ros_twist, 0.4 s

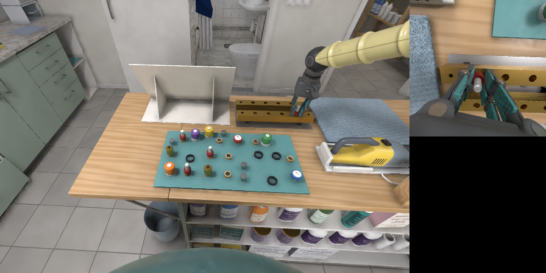R 809 -440 78, 0 0 -100, 34 94 0, 23. Base. Camera 131 -4 626, 70 -3 -72, -4 -100 0

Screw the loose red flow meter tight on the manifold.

twist: {linear: {x: 0.003, y: 0.002, z: 0.002}, angular: {x: -0.02, y: -0.01, z: -2.10}}
gripper: {position: 0.000}
cmd_vel: {linear: {x: 0.000, y: 0.000}, angular: {z: 0.000}}
